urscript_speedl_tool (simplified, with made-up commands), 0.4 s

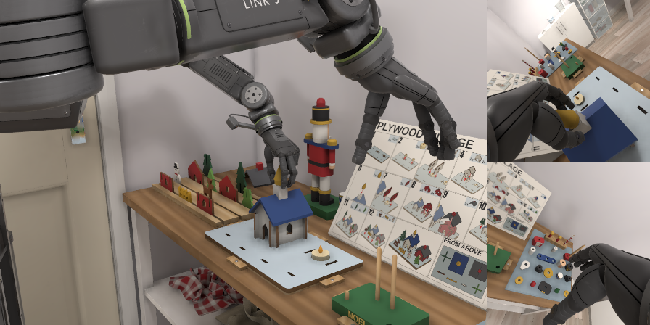R 177 163 603, 0 100 0, 98 0 21, 81, tips 13 -10 103, 18 89 104, 3 90 105, -11 90 102, -24 88 86. L 67 369 1149, 0 100 -3, -53 3 85, 37, tips 12 -15 104, 20 -65 105, 5 -65 105, -8 -35 50, -18 -34 45. Base. Camera 1280, -1 27 96, 100 4 0

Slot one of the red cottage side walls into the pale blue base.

right: speedl(in_tool([0.000, 0.000, 0.000, 0.00, 0.00, 0.00]), a=5)
right: rq_move(0)
right: set_thumb([0.000, 0.000, 0.000])
right: set_index([0.000, 0.000, 0.000])
right: set_middle([0.000, 0.000, 0.000])
right: set_ring([0.000, 0.000, 0.000])
right: set_little([0.000, 0.000, 0.000])
left: speedl(in_tool([0.000, -0.001, -0.013, 0.00, 0.00, 0.00]), a=5)
left: rq_move(134)
left: set_thumb([0.000, 0.000, 0.000])
left: set_index([0.000, 0.007, 0.000])
left: set_middle([0.001, 0.003, 0.001])
left: set_ring([0.000, 0.000, 0.003])
left: set_little([-0.001, 0.000, 0.005])
set_base([0.000, 0.000, 0.000])
